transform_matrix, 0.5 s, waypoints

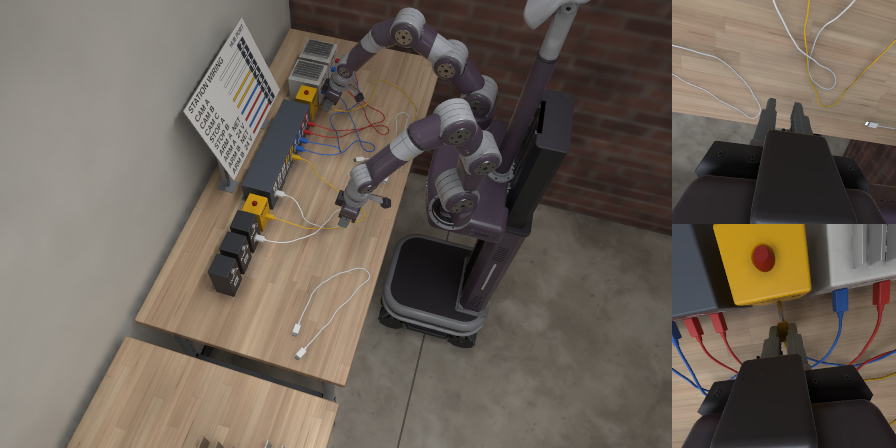R 572 -214 64, 33 -1 -94, -1 -100 0, 13. L 354 309 182, 22 0 -98, 0 -100 0, 24. Base. Camera 131 1145 1551, 15 -50 -85, -96 -29 0
right matrix: 0.942 -0.009 0.335 0.572 -0.007 -1.000 -0.008 -0.214 0.335 0.005 -0.942 0.064; gripper: 0.013
left matrix: 0.975 -0.001 0.222 0.354 -0.001 -1.000 0.002 0.309 0.222 -0.002 -0.975 0.182; gripper: 0.024
base: 0.000 0.000 0.000

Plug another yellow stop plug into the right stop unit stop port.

right matrix: 0.939 -0.010 0.343 0.587 -0.008 -1.000 -0.009 -0.214 0.343 0.005 -0.939 0.066; gripper: 0.000
left matrix: 0.975 -0.001 0.222 0.354 -0.001 -1.000 0.002 0.309 0.222 -0.003 -0.975 0.182
